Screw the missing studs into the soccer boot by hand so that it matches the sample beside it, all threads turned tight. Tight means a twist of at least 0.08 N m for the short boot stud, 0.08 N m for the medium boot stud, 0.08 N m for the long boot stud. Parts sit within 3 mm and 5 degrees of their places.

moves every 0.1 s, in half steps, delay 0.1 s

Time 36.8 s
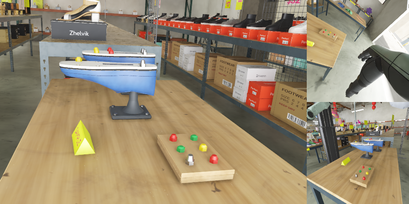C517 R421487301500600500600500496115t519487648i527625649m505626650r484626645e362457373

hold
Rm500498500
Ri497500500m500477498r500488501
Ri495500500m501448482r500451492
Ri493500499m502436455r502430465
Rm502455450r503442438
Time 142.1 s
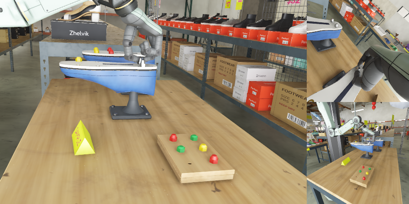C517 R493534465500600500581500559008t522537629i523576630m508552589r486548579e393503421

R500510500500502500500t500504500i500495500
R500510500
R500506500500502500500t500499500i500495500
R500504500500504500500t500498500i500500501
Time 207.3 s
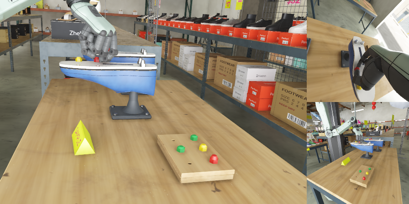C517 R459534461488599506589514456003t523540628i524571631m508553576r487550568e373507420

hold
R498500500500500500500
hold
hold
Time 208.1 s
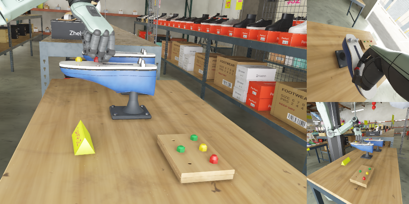C517 R459534461488599507581514442003t523541628i524571632m508553576r486552567e376506422

R502498502502424500500t500498501i499502500
R502498502502424500500t500497500i500504499m500499503r500499503
R504500502502426500500t499497500m500499506r500498505
R504500500502428498500t499498500m500500507r500499506
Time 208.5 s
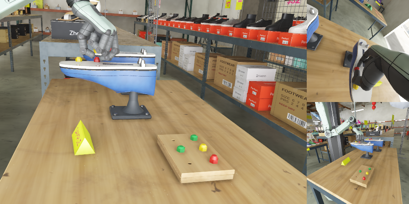C517 R459533461485599500598515491005t524539629i524574631m508553576r486552568e371507417

R502498500502428498500m500500507r501499506
R500498502502428500500m500500507r501499506
R502500502502430500500r500498505
R502500502500430500500m500500503
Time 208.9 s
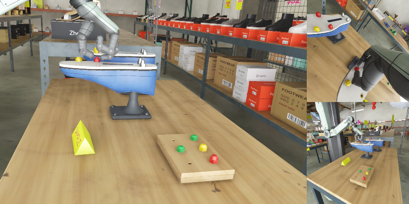C517 R460533461487599493588515545008t523537629i524576631m508552586r487550576e371507416

R502500502500428500500m500500502r500499502
R502500502500424500500r500500501
R500500502500422502500
R500498504500418502500
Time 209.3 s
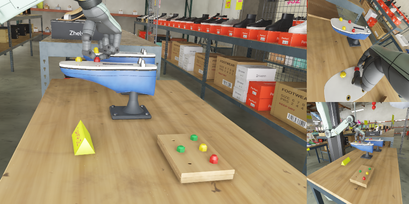C517 R460534461493599487550515585008t523537629i524576631m508552589r486548579e378506418

R500500504502418502500
R500500502502444502500
hold
hold
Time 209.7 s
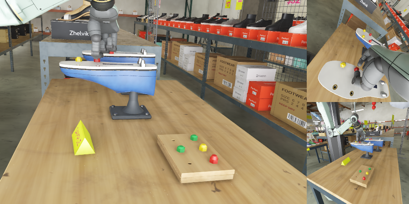C517 R461534462500599486497514599008t523537629i524576631m508552590r486548580e389504420

hold
R498504498i500499500
R500506500498502500500t500504500i500496500
R500504500i500495500
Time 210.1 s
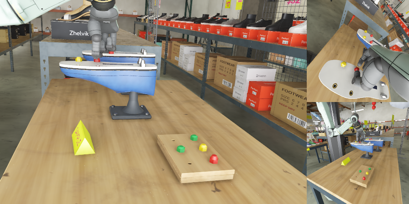C517 R460534462500599486497514599008t523537629i524576631m508552590r486548580e389504420

R500502500500508498500i500495500
R500500498500540498500t500502500i501495500
R500500496500572500500t499498500i500499500
R500500496500582500500t500501498i501496497m500500499r500500499
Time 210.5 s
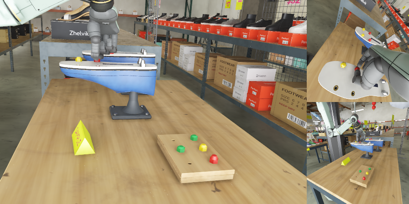C517 R461534462499599485511515598002t523540629i524571631m508552590r486548580e386505419

R498500494500582498500t501506497i501493496m500499496r500500496
R498500494500578498500t501509496i502490495
R498500496500576498500m500500496r500500496
R498500496500572498500i502489494m500500496r500500497
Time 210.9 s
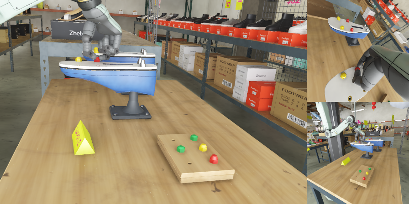C517 R460534461490599489566515574002t523540628i524572631m508552586r486548576e375507417

R496500496500566500500m500500496r500500497
R498500498500540500500t500508496m500500496r500501497
Rm500500496r500501497
hold
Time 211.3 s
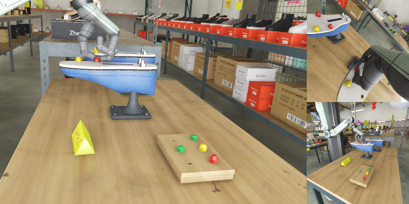C517 R460534461487599495591514538002t523540628i524572631m508552581r486549572e370507416

Rm500501497r500501497
Rt500506497i502492496
Rt500502499i501497499m500500501r500500501
R498500498500494500500t500499500i500501500
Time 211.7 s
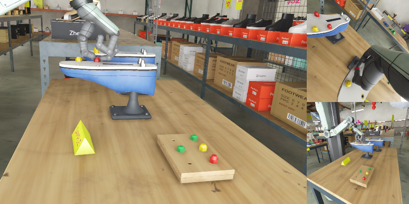C517 R460534461487599495592514537003t523540628i524572631m508553577r486550569e370507416

R498500500502472496500
R498500502504448494500t500498500i499501500
R500498502504434494500t500498500i500501500
R502498502506430494500t500497500i500503500
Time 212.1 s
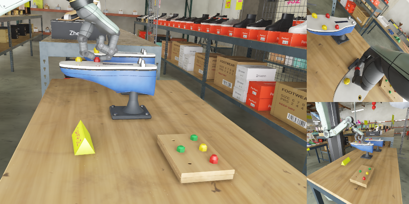C517 R460534461491599493582512556004t523540628i524573631m508552579r486550571e369507415

R502500502508430494500t500498500i500503500
R500500502508428496500m500500504r500499503
R500500502508422498500m500500507r500499506
R500500502508418500500t499500500m500500507r500499506
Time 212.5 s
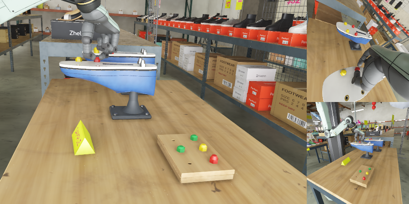C517 R460534462499600495541505591008t523537628i524576631m508552580r486549572e376507416

R500500500506428500500t499500501i500500499m500500505r500500505
R502500500502460502500m500500503
R500500500500486502500m500501502r500500502
hold
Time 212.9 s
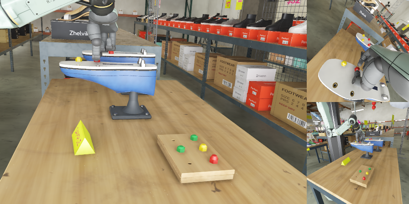C517 R461534462500600499493501600008t522537629i524576631m508552588r486548578e388505418

hold
Rm500500501
hold
R500502502t500502500i500497500
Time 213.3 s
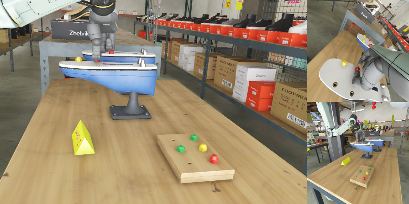C517 R460534462500600499491501600008t522537629i524576630m508553589r486548579e388504418

R500508502500502500500t500504500i500495500
R500510500500504500500
R500506500t500498500i501495500
R500504500500502500500i501495500
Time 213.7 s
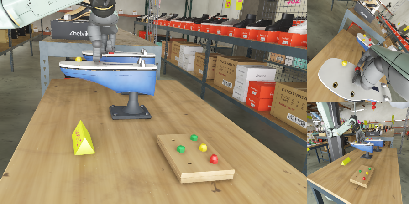C517 R461535462500600499493501600003t522540629i524572631m508552590r486548579e388505418

R500504502500502500500t501501498i501496498m500500499r500500499
R500502500500516500500t501509496i501493496m500500496r500500497
R500502496500548500500t502515493i502489493r500500496
R500500496500572500500m500500496
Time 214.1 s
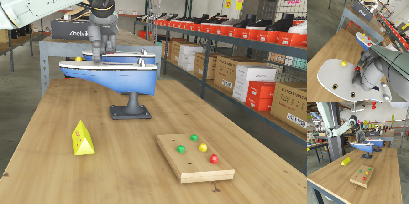C517 R461536463500600499498501600003t523538628i525569630m508553588r486548578e386505418

R498500496500576498500t501515494i502487494m500500496r500500497
R498502496500574498500t502514494m500500496r500500497
R500502496500570498500m500500496r500501497
R500502496500566500500i503486493m500500496r500501497
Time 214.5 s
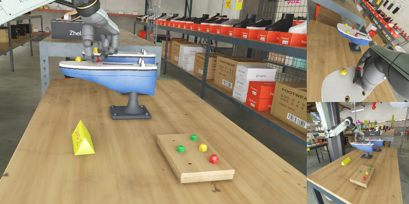C517 R461535462500600500551501586003t520540628i524570631m508553583r486548574e371507415

R498502496500562500500
R498502496500550498500t506515493i503486492m500500497r500501497
R498502498500528498500
R498504498498512500500m500501497r500501497
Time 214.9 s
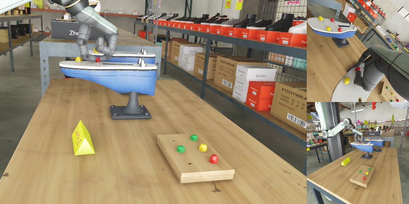C517 R461535461500600500583500556003t518540628i526570631m508553578r486550570e362507413

R498504498498506500500
R498502498500506500500
hold
Rt509514493r500501500
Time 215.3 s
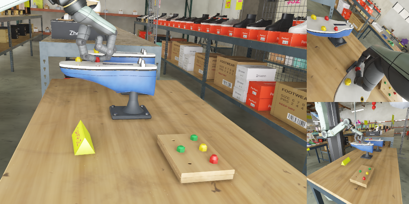C517 R461535461500600500586500550003t517540628i527570631m508554576r486551568e361507412

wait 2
R498492500t506509496i500491495
R500478498t501502499i500498499
R504460496t499499500i500500499
R512452488500502500500i500501500
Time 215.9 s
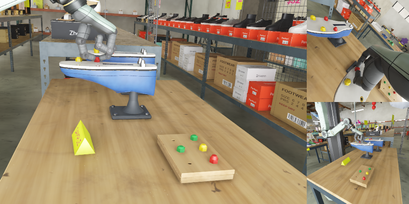C517 R461534461500600500587500550003t520540628i526570632m508554576r486552568e362507413

R537466463500508500500t500495501i499506501m500499506r500498505
R565484439500516500500t503493501i498509500m500498509r500497508
R577496427500518502500t503491502i497509499m500499510r500497508
R579500423498518500500t502495500m500500507r500499506
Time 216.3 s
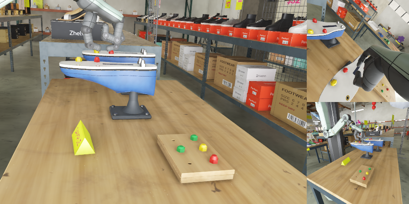C517 R468526453500600500590500544008t519536628i526575631m508552581r486549572e369507415

R579500423498520500500m499501505r500500504
R579498423498520498500t501500499
R579498423498520498500r500500502
R579500423498518498500m500500501
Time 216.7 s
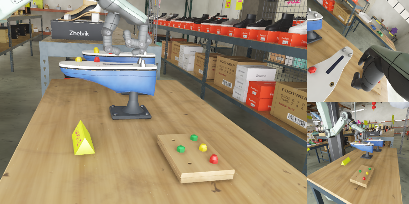C517 R486526436499600500595501531016t522531629i523581630m508553589r486548579e382506415

R579500423498518498500
R579500423498520500500
R579500425500520498500
R579500425500520498500
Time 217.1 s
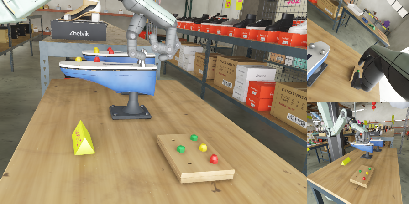C517 R504526419499600500599501517016t522531628i523581630m508553590r486548580e397502413

R579500423498520498500
R579500425498518498500
R577502425498518498500
R573512429498520498500
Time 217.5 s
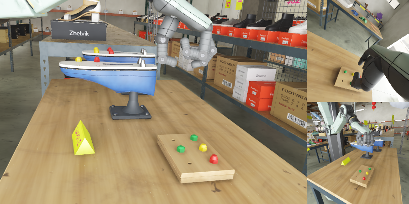C517 R521526402499600501600501502016t522531628i523581630m508553590r486548580e411496408

R551548453498520498500
R524586478498518498500
R506606496498518498500
R500608502498520498500
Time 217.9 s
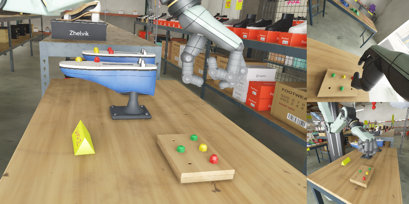C517 R533536391499600501599502488016t522531628i523581630m508553590r486548580e419491404

R498592504498520498500
R498572504498518496500
R498552502
R498536502
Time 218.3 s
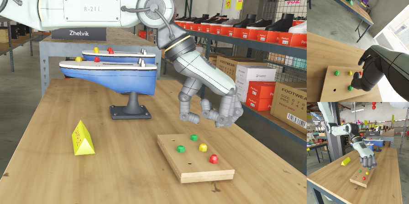C517 R533556391499600500596501473016t522531628i523581630m508553590r486548580e418492406

R500518502
hold
R500500502500502500500
hold
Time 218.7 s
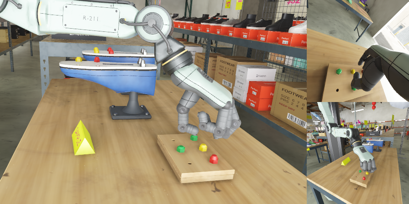C517 R533561391500600500596500473016t522531628i523581630m508553590r486548580e418492407

hold
hold
R500512500
R500524502
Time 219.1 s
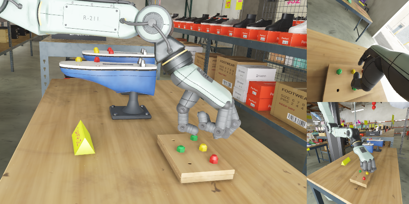C517 R533561391500600500596500472016t522531628i523581630m508553590r486548580e418492407

R500530502
R500528502
R500522500
R498514500
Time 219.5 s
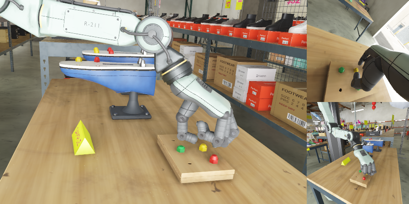C517 R533567392500600500596500472016t522531628i523581630m508553590r486548580e419492407

R498508500
hold
hold
Rt500501500i500499500
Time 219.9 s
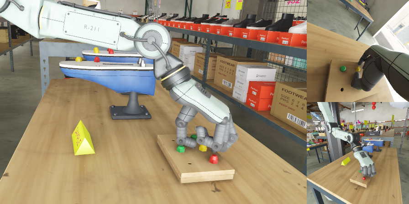C517 R533569392500600500596500472016t522531628i523581630m508553590r486548580e420491407

R498500502t500505500i500495500
hold
Ri500495500
Rt500502500i501495500
Ri501495500
